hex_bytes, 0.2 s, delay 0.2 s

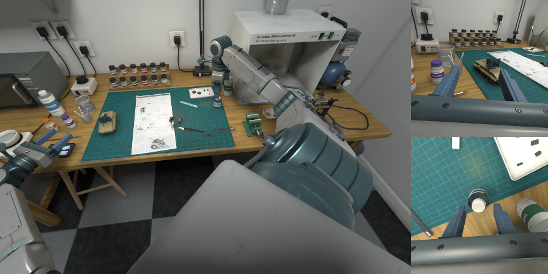R 61 500 727, 0 100 0, 22 0 97, 45. L -532 487 442, 31 4 95, 95 0 -31, 64. Camera 582, 0 75 66, 100 0 0

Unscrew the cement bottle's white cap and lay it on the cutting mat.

7F67EB82D8008007FF9848007FF7FD8018008006AC
